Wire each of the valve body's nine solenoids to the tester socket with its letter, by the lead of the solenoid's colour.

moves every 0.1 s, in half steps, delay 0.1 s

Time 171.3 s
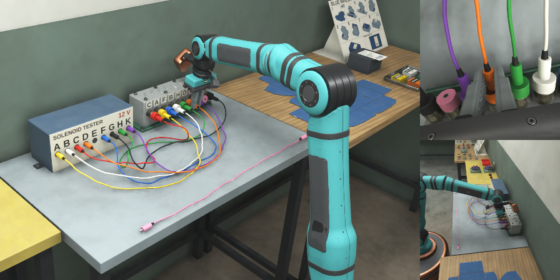C529 R494704670488599511430500428012

hold
R497498501
R502498497
R503498495
hold
hold
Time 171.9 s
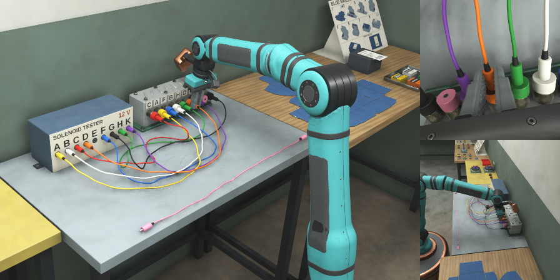C529 R494704670488599512430500429012

R500498496500500500510
hold
hold
hold
R502492497
R510476492500506500500
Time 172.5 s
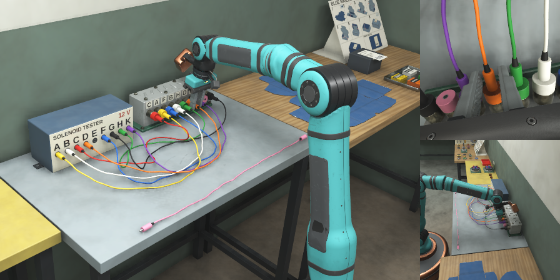C529 R494705670487598512430500429022

R523458486500514500500
R547448478500528500500
R572452473500538500500
R592466469500546500500
R602478468500548500500
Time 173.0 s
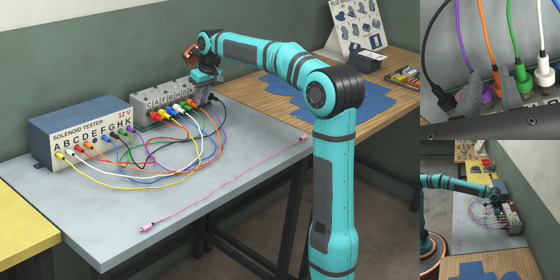C529 R500698667489599513421500438022

R605488470501548498500
R607492471501548498500
R607496471501548498500
R607498471500548500500
R605498470500548500500
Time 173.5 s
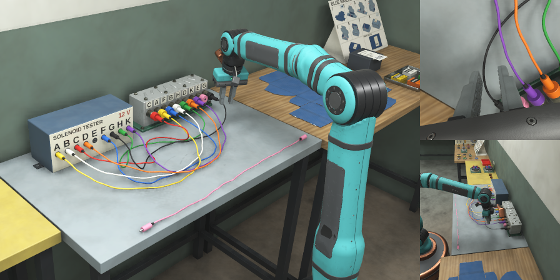C529 R522695662494598516405500470022

R605498470498548499500
R605500470499548497500
R607502471499548497500
R607508471501548498500
R605510470501548498500
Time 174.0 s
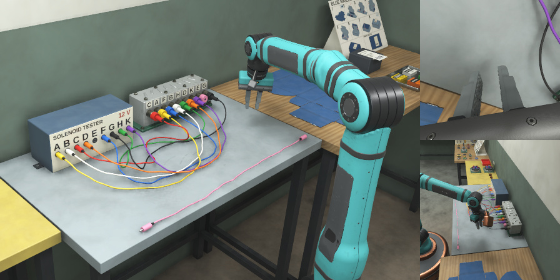C529 R544696656500599517400499505022

R602516471501548498500
R602520471499548497500
R602526471498548499500
R602532471498548499500
R599536471501548498500
